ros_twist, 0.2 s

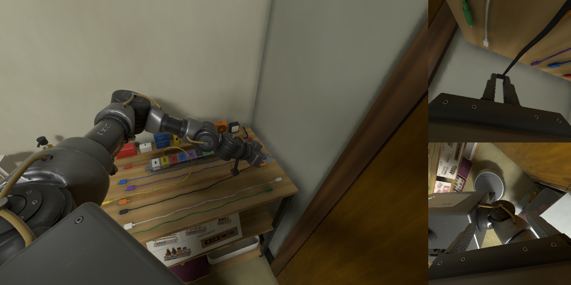R 136 -266 547, -12 8 -99, 18 -98 -10, 110. L 660 160 89, 67 -52 -53, 55 83 -12, 16. Base. Head 34 42. Camera 119 47 628, 62 42 -67, 56 -83 0

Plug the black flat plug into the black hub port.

right_twist: {linear: {x: 0.000, y: 0.000, z: 0.000}, angular: {x: 0.00, y: 0.00, z: 0.00}}
right_gripper: {position: 0.110}
left_twist: {linear: {x: -0.033, y: 0.067, z: 0.168}, angular: {x: -0.80, y: 0.96, z: 0.85}}
left_gripper: {position: 0.000}
cmd_vel: {linear: {x: 0.000, y: 0.000}, angular: {z: 0.00}}
head: {pan: 0.00, tilt: 0.00}
